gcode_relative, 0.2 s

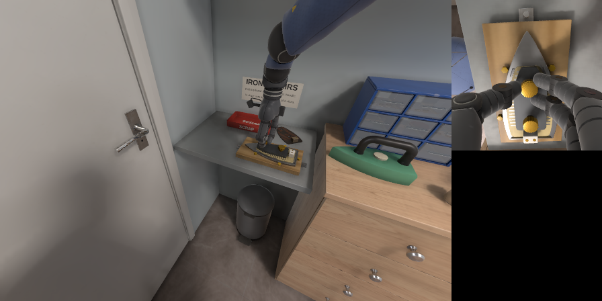R 697 28 929, 0 0 -100, 96 -26 0, 13, tips 0 -18 176, 15 18 177, -15 16 176. Base. Camera 138 22 1301, 75 23 -62, 28 -96 0

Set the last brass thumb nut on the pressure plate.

G91 G1 X-0.8 Y2.0 Z-0.2 A0.0 B-0.2 C-12.6 S0.0
M100 (thumb) 0.0 1.0 -0.1
M100 (index) 0.0 -1.1 -0.1
M100 (middle) 0.0 -1.0 -0.1
